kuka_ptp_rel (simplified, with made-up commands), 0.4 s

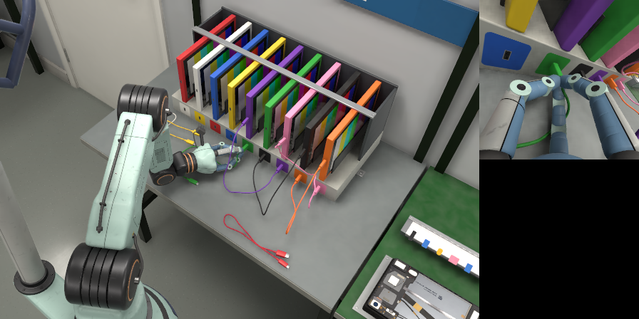R joints -31 63 104 -120 79 -103, 563 129 37, 87 -45 -18, -44 -89 9, 0, tips 0 -6 145, 5 5 146, -7 3 147. Torso joints 281. Base. Camera -176 -458 1205, 48 38 -79, 61 -79 -1

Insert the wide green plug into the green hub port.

PTP_REL {A1 -0.51, A2 -0.34, A3 1.39, A4 0.31, A5 0.71, A6 0.91}
